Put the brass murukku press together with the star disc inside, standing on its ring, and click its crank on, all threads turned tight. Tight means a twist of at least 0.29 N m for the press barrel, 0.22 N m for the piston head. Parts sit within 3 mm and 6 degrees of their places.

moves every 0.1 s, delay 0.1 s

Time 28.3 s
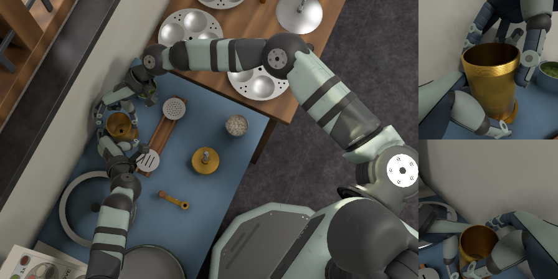C577 R450794333498579439400500503070t513498605i520581606m505581605r491534555e541729347 L450813332529574560590500456064t512499605i518422606m507422605r491464546e456736235

R502499499500505500500t499500500i500496500m500495500
R503499500500517500500m500495500
R503500499500528500500t500499500i500497500m500495500
R504500498500537500500i500497500m500495500
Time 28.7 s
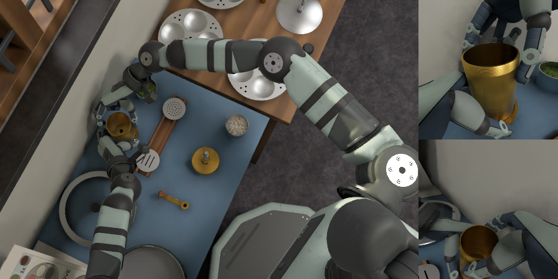C577 R450794333496579439400500506064t512499604i520576606m505575605r491534555e542728348 L450813332529574560590500456064t512499605i518422606m507423605r491464546e456736235

R505500497500544500500i500496500m500495500e516486510
R505500497500548500500m500495500e505491502
R504499497501549500500t500502500i500505500m500508500e489495491
R503499496501542500500t500499500i500509500m500514500
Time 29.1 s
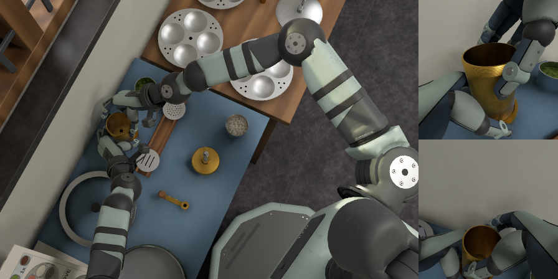C577 R451794333461579452422501563059t512499604i520572606m505569605r491534555e549721352 L450813332529574560590500456064t512499605i518422606m507422605r491464546e455736234

R502499497501529501500t500496500i500510499m500516499
R500500499501506500500m500508500
R499501501500483499500i500503500m500502500
R498500504499464499500m500499500
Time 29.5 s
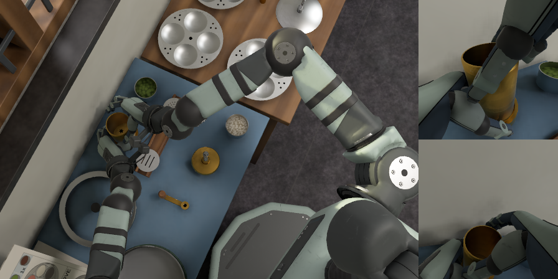C577 R451794332446579471453500588075t512496604i520582605m505585605r491534555e543720348 L450813332530574560590500456064t512499605i518422606m507422605r491464546e456736235

R497499503500453500500
R497498503500450501500
R496499502500452501500
R497499501500457501500t500504500i500497500m500496500
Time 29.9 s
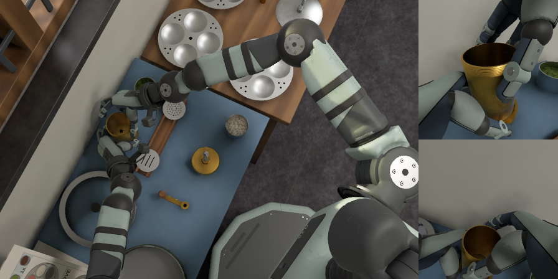C577 R450794333472579445411501546076t512495604i520584605m505584605r491534555e548721352 L450813332529574560590500456064t512499605i518422606m507422605r491464546e455736234

R498498500500465500500t500506500i500496500m500494500
R500498499500477500500i500496500m500494500
R501499498499490500500i500496500m500494500
Rt500499500i500496500m500495500
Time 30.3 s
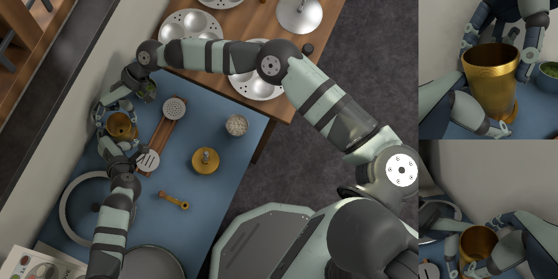C577 R450794333502579439400500496067t513499604i520580606m505579605r491534555e539730346 L450813332529574560590500456064t512499605i518422606m507423605r491464546e455736234

R501499500500500500500t500499500i500496500m500495500
Ri500496500m500495500
Ri500496500m500495500
Ri500496500m500495500 Lt503461494i500520499
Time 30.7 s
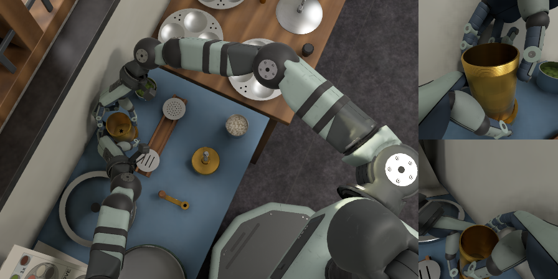C577 R450794333504579439400500494062t513499604i520575606m505572605r491534555e539731345 L450813332529574560590500456064t512499605i518422606m507423605r491464546e455736234

Ri500496500m500495500
Ri500496500m500495500
R502500499500506500500i500496500m500501500
R503500499500517500500i500496500
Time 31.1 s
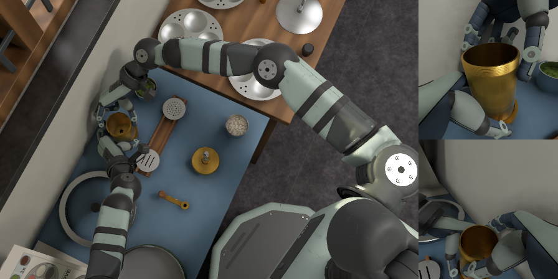C577 R450794333503579439400500495057t513499604i519569606m505567605r491534555e539730346 L450813332529574560590500456064t512499605i520423606m507423605r491464546e455736234

R505499499500529500500i500495500
R505499499500538500500t500509501i500497500m500496500r500500499e525481517
R505500499501544500500t501518501i500493499m500491499r500500498
R505500498501548500500t501525499i499490498m500488497r500500497
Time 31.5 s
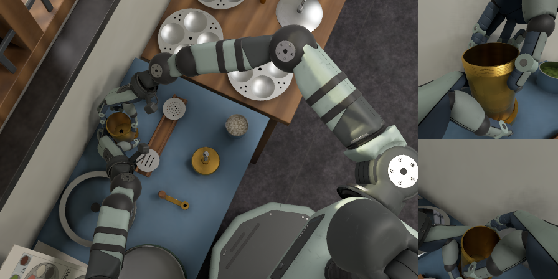C577 R450794333480579441406501533056t512499604i520567606m505569605r491534555e547723351 L450813332529574560590500456064t512499605i520423606m507423605r491464546e456736235

R505500497501549500500t501518500i499492499m500492498r500500498
R503500496501541501500t500505500i499498500m500497499r500500501 Lt504461495i498520500
R502499496501528501500t500498500i500501500m500501500r500500502
R500499498500506500500t500498500
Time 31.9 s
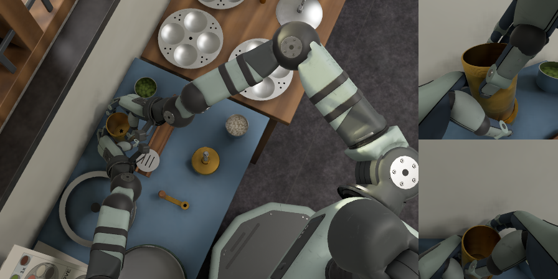C577 R451794333448579467447500585054t512501605i520568606m505568605r491534553e545719349 L450813332529574560590500456064t512499605i520423606m507423605r491464546e456736235

R499500500500483500500t500498500i500501500m500501500
R498500503500465500500t500498500e519505516
R497499503500453500500t500496500i500503500m500502500
R497499503500450500500t500494500i500508500m500508500
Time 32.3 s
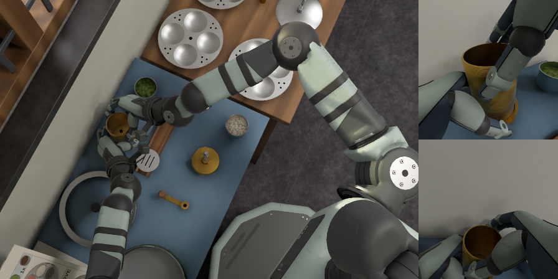C577 R451794333454579459434500575059t512498604i520570606m505570605r491534555e547719351 L450813332529574560590500456064t513500605i520423606m507423605r491464546e456736235

R496498502500452501500t501493499i500513500m500513500
R497499500500457501500t501505500i499496500m500495500r500500501
R498499500500465500500t500506501i499497500m500495500
R499499499500477500500t500506500i500498499m500496500
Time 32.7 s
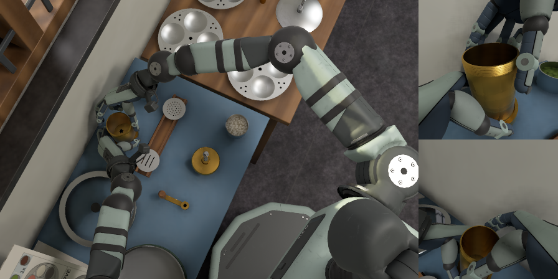C577 R450794333491579440401500515072t513494604i520578606m505578606r491534555e544726349 L450813332529574560590500456064t513500605i520423606m507423605r491464546e456736235

R501499499499491500500t500504500i500499500m500498500
R503499499499505500500t500499500i500497500m500495500
R503499500500517500500i500496500
R503499499500528500500t500498500i500497500m500495500
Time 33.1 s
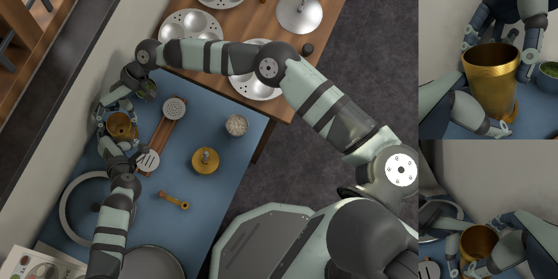C577 R450794333501579438400500498061t513499605i520573606m505571606r491534556e540730346 L450813332529574560590500456064t513500605i520423606m507423605r491464546e456736235

R504500498500537500500i500496500m500495500
R505500498501543500500t500499500i500496500m500498500e518486511
R506500497501548500500i500496500m500500499e505490502
R506500497501550500500t500506500i500509500m500510499e489494491
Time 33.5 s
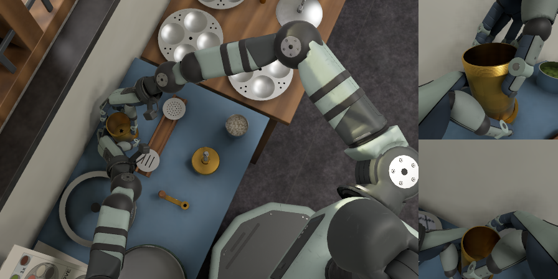C577 R450794333471579446412500548059t512497605i520568606m505568606r491534556e549722352 L450813332529574560590500456064t513500605i520423606m507423605r491464546e456736235

R504499496501542500500t500502500i500515499m500515499e478498483
R501498496501529501500t500497500i500516499m500516500
R499499499500505500500i500508500m500508500
R499501501500483499500i500502500m500502500
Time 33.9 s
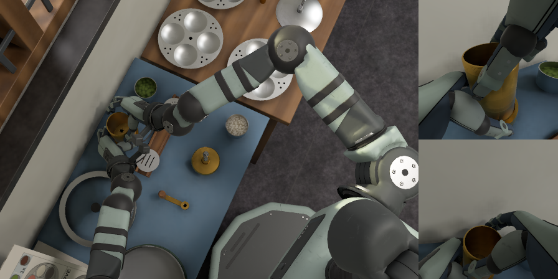C577 R451794333445579472454500589072t512498605i520582605m505582605r491534556e543720348 L450813332529574560590500456064t513500605i520423606m507423605r491464546e456736235

R498501504500465499500m500499500
R497499503499454500500
R496498503499451501500
R496498502500452501500
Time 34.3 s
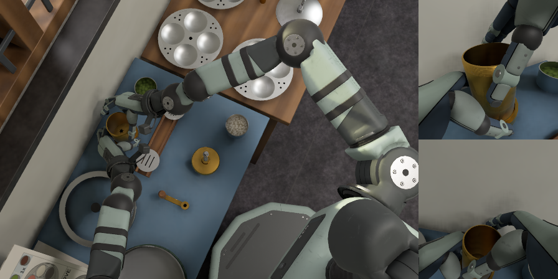C577 R451794333463579451421501561077t513494605i520584605m505584605r491534556e549720352 L450813332529574560590500456064t513500605i520423606m507423605r491464546e456736235

R497499501500457501500t500499500i500496500m500497500
R498499500500465500500i500495500m500495500
R499499499500478500500i500495500m500495500
R501498498i500495500m500495500
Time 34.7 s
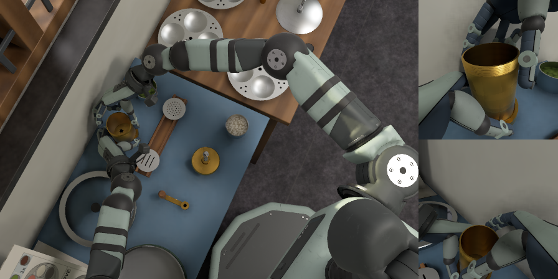C577 R450794333498579439400500503075t513493604i520580605m505581605r491534556e541729347 L450813332529574560590500456064t513500605i520423606m507423605r491464546e456736235

R503499499499505500500i500495500m500495500
R503499500500516500500i500495500m500495500
R504500499500527500500i500495500m500495500
R504500498500537500500i500495500m500495500
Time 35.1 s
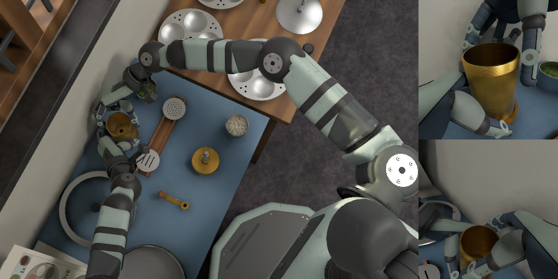C577 R450794333493579439401500511068t513493604i520573605m505574605r491534556e544725350 L450813332529574560590500456064t513500605i520423606m507423605r491464546e456736235

R505500498500544500500i500495500m500495500e517487511
R505500497501548500500i500495500m500495500
R505500497501549500500t500506500i500510500m500509500
R503499496501542500500t500502500i500517500m500515500
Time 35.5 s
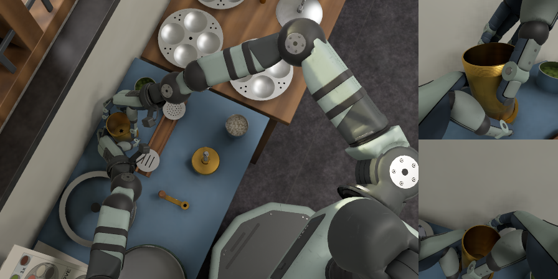C577 R451794333462579452422501563063t513493604i520568605m505569605r491534556e549720352 L450813332529574560590500456064t513500605i520423606m507423605r491464546e456736235

R501498497501529501500i500516499m500515499
R500499499501506500500i500506499m500506499
R499500501500483499500m500501500
R498500503500464499500i500499500
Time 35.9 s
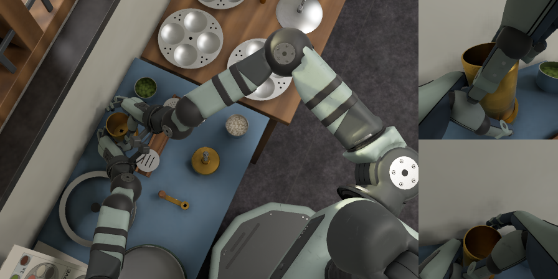C577 R451794332446579471453500588077t513496604i520585605m505585605r491534555e543719347 L450813332529574560590500456064t513500605i520423606m507423605r491464546e456736235

R497499503500453500500i500499500
R496499503500451501500
R496499502499452501500
R497498500499457501500t500504500i500496500m500497500
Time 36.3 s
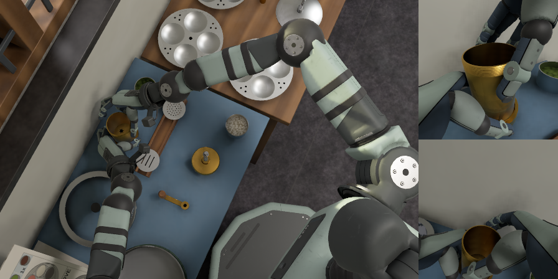C577 R450794333477579443408500538076t513495604i520584605m505584605r491534556e546723351 L450813332529574560590500456064t513500605i520423606m507423605r491464546e456736235

R498498500500465500500t500505500i500494500m500495500
R499499499500478500500t500505500i500494500m500495500
R501499499t499500500i500494500m500495500
R502499500500505500500t500499500i500494500m500495500
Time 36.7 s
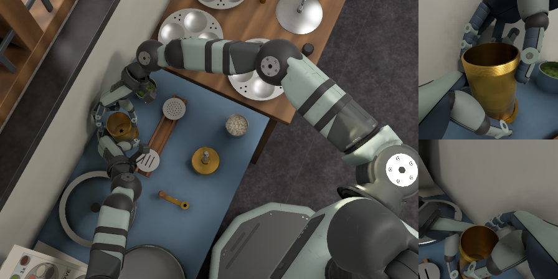C577 R450794333502579439400500496067t513499604i520578605m505580605r491534556e539730345 L450813332529574560590500456064t513500605i520423606m507423605r491464546e456736235

R503499500500516500500i500494500m500495500
R504500499500527500500i500494500m500495500e521484517
R504500498500537500500i500494500m500495500e523482516
R505500498501544500500i500495500m500495500e517483510
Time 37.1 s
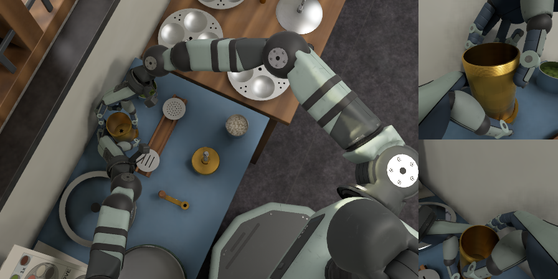C577 R450794333489579439402500518061t513498604i520570605m505573605r491534556e545726350 L450813332529574560590500456064t513500605i520423606m507423605r491464546e456736235

R505500497501548500500i500495500m500495500
R505500496501550500500t500504500i500510500m500506500
R504499496501541501500t500501500i500516500m500512500
R502498497501528501500t500496500i499519498m500515499
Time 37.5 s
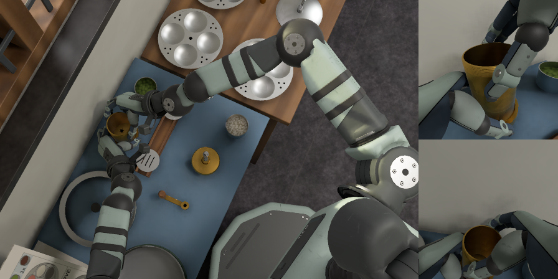C577 R451794333451579464441501581060t513500604i520573606m505573606r491534556e545719349 L450813332529574560590500456064t513500605i520423606m507423605r491464546e456736235

R500499499501506500500i500508499m500509499
R499501501500483499500i500501500m500503500
R498501503499465499500
R497499504499454500500
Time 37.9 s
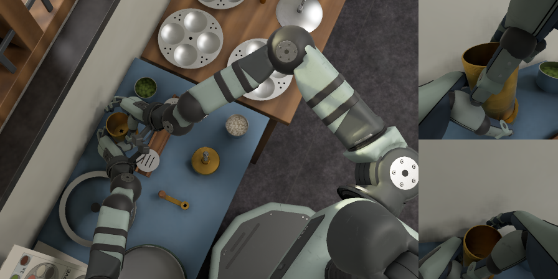C577 R451794333449579466445500584077t513495604i520585605m505584605r491534555e545719349 L450813332529574560590500456064t513500605i520423606m507423605r491464546e456736235

R496498503500450501500
R496498501500452501500
R497498500500457501500t500504500i500495500m500497500
R498499500500465501500t500506500i500494500m500495500
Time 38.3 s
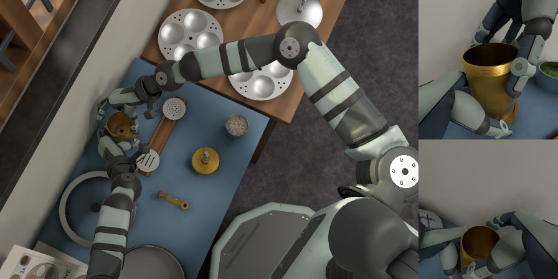C577 R450794333482579441405501530076t513495604i520584605m505583605r491534556e546723350 L450813332529574560590500456064t513500605i520423606m507423605r491464546e456736235

R499499499500477500500i500494500m500495500
R501499499500489500500t499500500i500494500m500495500
Ri500494500m500495500
Rt500499500i500494500m500495500
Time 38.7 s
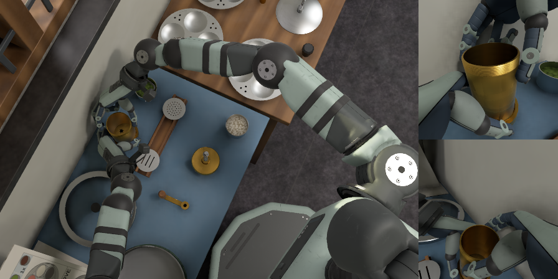C577 R450794333504579439400500494066t513499604i520576605m505578605r491534556e538731345 L450813332529574560590500456064t513500605i520423606m507423605r491464546e456736235

Ri500494500m500495500
Ri500495500m500495500
Ri500495500m500495500
Ri500500501m500495500
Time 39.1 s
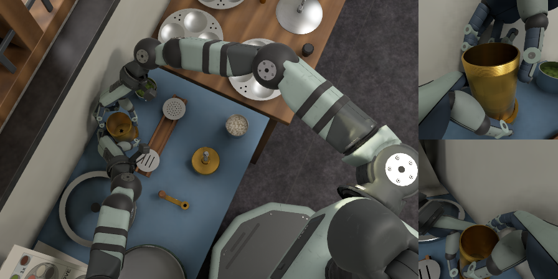C577 R450794333504579439400500493059t513498604i520569605m505571605r491534556e538731345 L450813332529574560590500456064t513500605i520423606m507423605r491464546e456736235

Ri500501500m500495500
Rm500495500
Rt500505501i500498500m500498500
Rt500513501i499494500m500495499r500500498
Rt501520500i499490499m500492497
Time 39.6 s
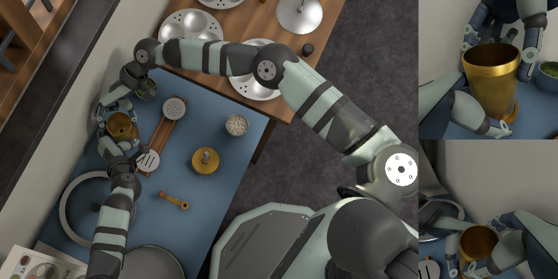C577 R450794333504579439400500494056t513499605i520568606m505567606r491534556e538731345 L450813332529574560590500456064t513500605i520423606m507423605r491464546e456736235

R502499499500508500500t501523500i499489499m500489497r500500497
R503500499500519500500t501523499i499488498m500488497
R504500499500531500500i499489498r500500498e523480518 Li499518499m497520497
R505500498500540500500r500500498e522482516
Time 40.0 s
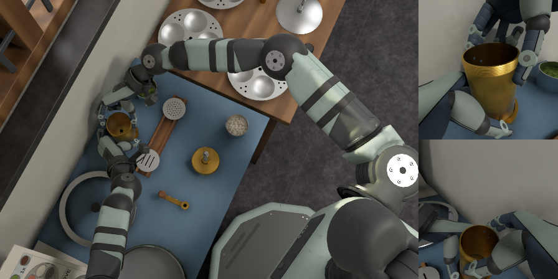C577 R450794333492579439401500513053t512501605i520566605m505566605r491534552e542727348 L450813332529574560590500456064t513500605i520423606m507423605r491464546e456736235

R505500496500545500500m500490498r500500498e515486509
R504501495500549500500
R504501494501549500500t501515500i500493499m500493498r500500499
R502500494501540500500t501504501i500499500m500498500r500500501
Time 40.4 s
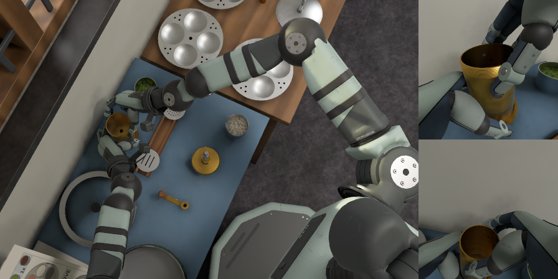C577 R451794334456579457431501573053t512501605i520566605m506566605r491534550e549720352 L451813332529574560590500456064t512500605i520423606m505423605r491464546e455736234

R500500495501524501500t500499500i500501500m499500500
R499500498500501500500m500501500
R499501500500479499500t501500500i500501500
R498500502499462499500t500499500
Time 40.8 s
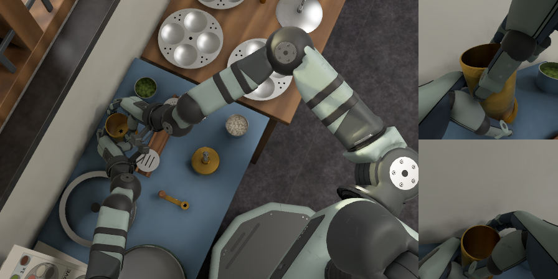C577 R451794333448579468448500585057t512499605i520569605m505569605r491534551e543719347 L450813332529574560590500456064t513500605i520423606m505423605r491464546e456736235

R497499502499453500500t500496500i500503500m500502500
R496499502500451501500t500493499i500509500m500510500r500500502
R496499502500452501500t501496499i500507500m500508500r500500504
R497498500499459500500t501505500i500495500m500501500
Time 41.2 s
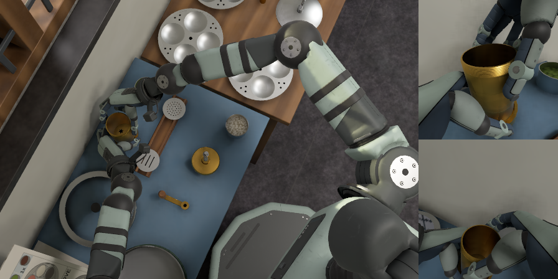C577 R450794333479579443406500534068t512494604i520575605m505575605r491534552e547721351 L450813332529574560590501456064t513500605i520423606m505423605r491464546e455736234

R498499500499468500500i500495500m500500499
R500499499500481500500t500507501i500495500m500501500
R502499498500494500500t500506500i500495500m500501500 Lt504461494i498519499m500520498
R503499499500508500500t500501500
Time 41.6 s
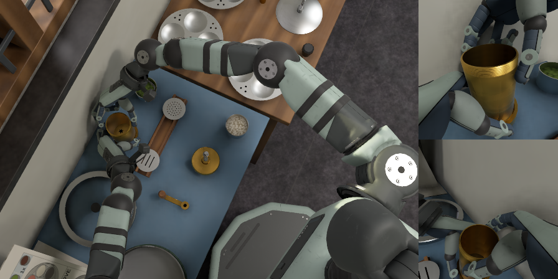C577 R450794333503579439400500495061t513500605i520570605m505577605r491534555e539731345 L450813332529574560590501456064t513500605i521423606m505423605r491464546e456736235

R503499500500518500500t500501500i500499500m500499500
R504500499500529500500t501511501i499496500m500495500r500500499e520482516
R505500498500539500500t502520500i499492499m500491499r500500497e523483516
R505500498500545500500t502524499i499490499m500490499e515486509
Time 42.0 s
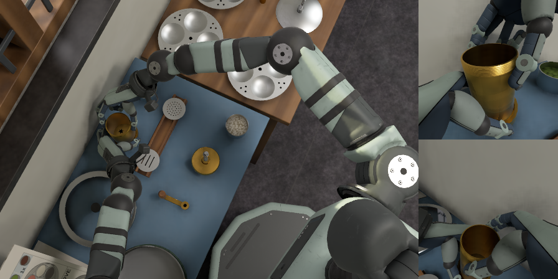C577 R450794333483579441404500527057t512502605i520569606m505573605r491534555e545725350 L450813332529574560590501456064t513499605i521423606m506423605r491464546e456736235

R504500498501549500500t502521499i499489498r500500498
R503500497501548500500t502515499i499490499m500495499
R502500496501540501500t500503500i499498500m500499500r500500501
R501499497501525501500t500499500i500501500m500501500
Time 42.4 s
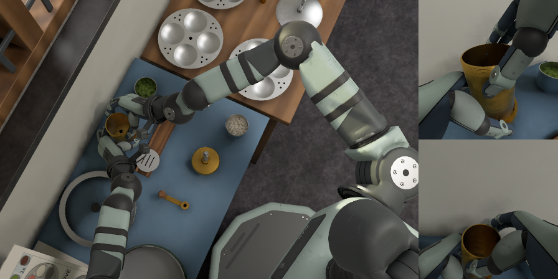C577 R451794333450579465443501582054t512503605i521569605m506570605r491534552e547719350 L450813332529574560590501456064t513499605i521423606m506423605r491464546e456736235

R499499500500501500500i500501500m500502500
R498500502500479500500t501499500i500501500
R498500504500462500500i500501500m500501500
R497500504500453500500t500496500i500504500m500504500
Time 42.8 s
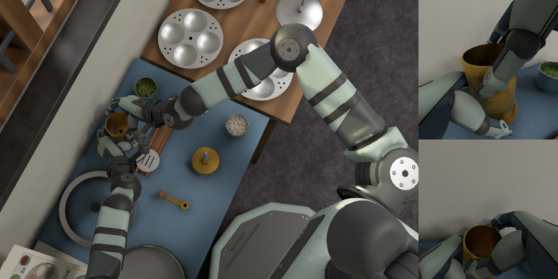C577 R451794332453579461437500578058t512501604i521571605m505572605r491534553e545718349 L450813332529574560590501456064t513499605i521423606m506423605r491464546e456736235

R497499503500451500500t500492500i500510500m500510500r500500501
R497499502500452501500i499506501m500502501r500500502
R497498500500458501500t501499500i499496500m500495500
R498499500500467500500t501500500i500497500m500495500
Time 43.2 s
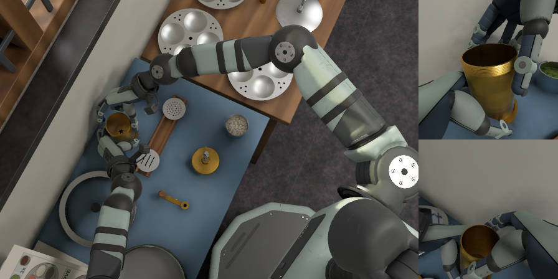C577 R450794333488579440402500519072t512493604i520579606m506578605r491534555e545723350 L450813332529574560590501456064t513499605i521423606m506423605r491464546e456736235

R500499499500480500500i500498499m500495500
R502499499499494500500i500498499m500495500 Li496519500
R502499499499508500500i500496500m500495500
R503500500500518500500i500495500m500495500
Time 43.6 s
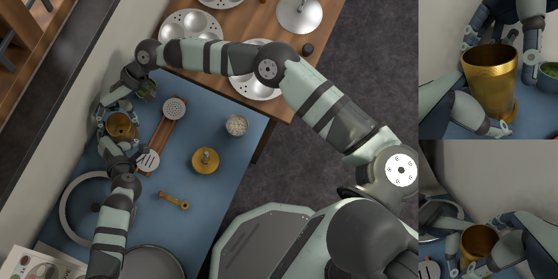C577 R450794333502579438400500497065t513494604i520573605m505570605r491534555e539731345 L450813332529574560590501456063t513499605i520424606m505423605r491464546e455736235

R504500499500529500500i500494500m499500500e520481516
R505500499500539500500i500495500m500501500e522480515
R505500498501545500500t500501500i500499500m500499500e516484509
R505500497501549499500t500507501i500498500m500496499
